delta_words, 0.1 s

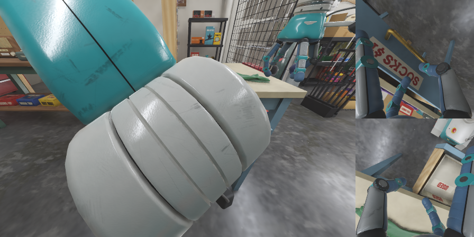R 293 84 350, 0 100 0, -94 0 34, 44, tips 0 -29 123, 96 0 109, 0 29 123, -96 0 109. L -4 212 186, -1 76 64, 0 64 -76, 25, tips 0 19 123, 92 0 112, 0 -19 123, -96 0 108. Base. Head 0 34. Camera 284, 0 57 82, 100 0 0

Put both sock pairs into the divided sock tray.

R left 1 down 2 away 16 tipaway 0 open 1t500500500i500500500m500501500r500500500 L left 18 up 31 away 6 tipnear 8 ccw 4 tipright 1 open 14t500509500i505500495m500491500r500500500 B500500500
